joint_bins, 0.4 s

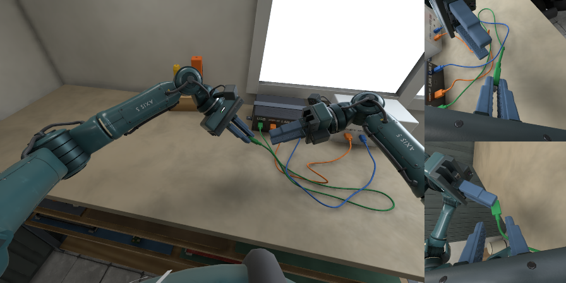R joints 57 28 -44 71 -62 85 -4, 512 -57 163, -25 90 -37, 43 -24 -87, 31. L joints 64 30 -57 88 -82 70 -83, 514 12 150, 1 -75 -66, -77 42 -48, 8. Torso joints 370. Base. Head 13 42. Camera 111 18 485, 73 16 -67, 22 -98 0

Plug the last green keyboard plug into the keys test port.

128 127 127 129 127 126 129 72 128 129 128 132 126 126 130 0 128 128 128 128 128 128
